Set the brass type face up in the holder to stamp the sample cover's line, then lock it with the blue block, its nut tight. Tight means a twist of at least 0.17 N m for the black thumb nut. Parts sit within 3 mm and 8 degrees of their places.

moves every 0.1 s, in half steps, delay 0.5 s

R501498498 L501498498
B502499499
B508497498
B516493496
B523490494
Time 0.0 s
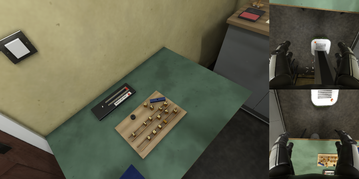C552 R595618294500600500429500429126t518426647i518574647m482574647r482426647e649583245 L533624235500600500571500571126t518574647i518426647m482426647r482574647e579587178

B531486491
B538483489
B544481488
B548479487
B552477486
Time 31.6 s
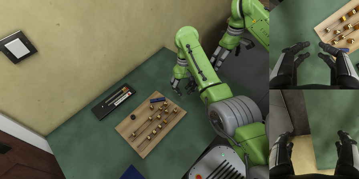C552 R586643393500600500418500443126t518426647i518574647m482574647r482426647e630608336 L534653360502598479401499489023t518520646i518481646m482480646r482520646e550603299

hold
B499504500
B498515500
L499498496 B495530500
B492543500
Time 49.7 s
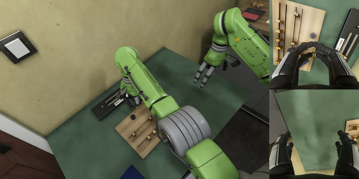C552 R565643372500600500418500443126t518426647i518574647m482574647r482426647e609608315 L473654349492599488425502566000t518503646i518493646m482487646r482513646e514594289

L451502541512598526500
L457508535515590524500
L467512525516570520500
L478512516516548513500
L490512508512526509500
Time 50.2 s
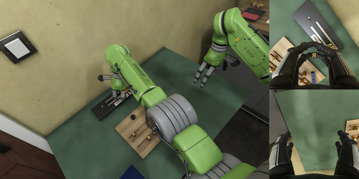C552 R565643372500600500418500443126t518426647i518574647m482574647r482426647e609608314 L456653363477597502510501599000t518503646i518493646m482487646r482513646e509591295

L496508501
L500504500503502501500
hold
hold
hold
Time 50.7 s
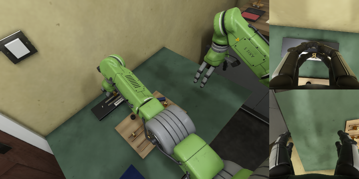C552 R565643372500600500418500443126t518426647i518574647m482574647r482426647e609608315 L445655372470590531572500569000t518503646i518493646m482487646r482513646e507597289

hold
hold
hold
hold
hold
L501510497e499510503
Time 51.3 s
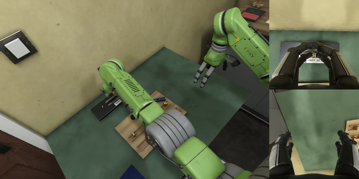C552 R565643372500600500418500443126t518426647i518574647m482574647r482426647e609608315 L445657373470589534575500566000t518503646i518493646m482487646r482513646e508599288

L501522497
L503526497500498500500
L501520497
L501520497
L501514497
L502506499
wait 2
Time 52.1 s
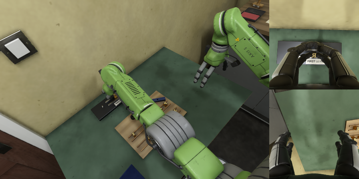C552 R565643372500600500418500443126t518426647i518574647m482574647r482426647e609608315 L445661373470589534575500566000t518503646i518493646m482487646r482513646e508601288

hold
hold
Lt500488494i500518491r500480491
Lt500495496i500511494m500514494r500486494
Lt500507499i500498498m500502498r500498498
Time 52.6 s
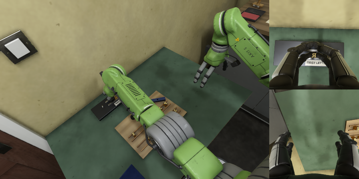C552 R565643372500600500418500443126t518426647i518574647m482574647r482426647e609608315 L445664373470589534575500566000t518503646i518493646m482487646r482513646e508602288

Lt500515501i500488501m500494500r500506500
Lt500514501i500487501m500493500r500507500
Lt500509501i500490502m500493501r500507501
L501498497m500497500r500503500
Lr500501500
L501498497m500501500
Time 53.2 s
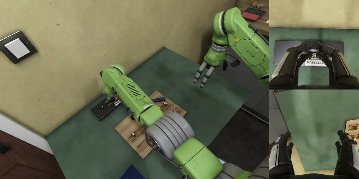C552 R565643372500600500418500443126t518426647i518574647m482574647r482426647e609608315 L445664373470589534575500566000t518506645i518493645m482486646r482513646e508602288

L502488499
Re499498503 L503478497e501502502
L511464494500492500500
L523456487497480499500
L547462476497458497500
L570480464496436495500
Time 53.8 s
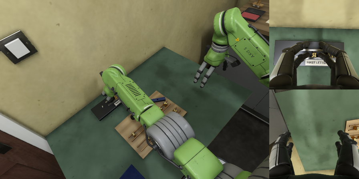C552 R565643372500600500418500443126t518426647i518574647m482574647r482426647e609609315 L445664373470589534575500566023t518520646i518481647m482480646r482520646e508602288

L591494452495416491500
L605498444495402491500
L614502439496396489500
L614504439498396488500
L605510442500404489500
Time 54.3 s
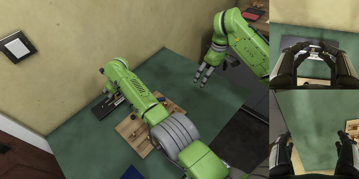C552 R565643372500600500418500443126t518426647i518574647m482574647r482426647e609608314 L450656370466590528564500577023t518520646i518480647m482480646r482520646e512601287

L592514449499418492500
L568516464500440494500
L543516478501462496500
L519512489499482496500
L506506493
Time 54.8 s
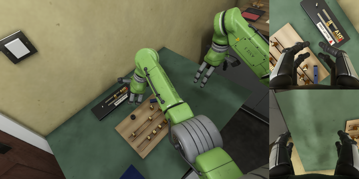C552 R565643372500600500418500443126t518426647i518574647m482574647r482426647e609608315 L476656356464593496485499599023t518520646i518480647m482480646r482520646e523602285

L501502497499498498500
hold
hold
L502512499500498500500
L502524499
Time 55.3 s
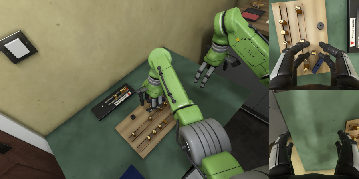C552 R565643372500600500418500443126t518426647i518574647m482574647r482426647e609608315 L492659347474595482442499581023t518520646i518480647m482480646r482520646e527603284

L502526499500498500500
L500520500
L499514498
L499506498
L501502497
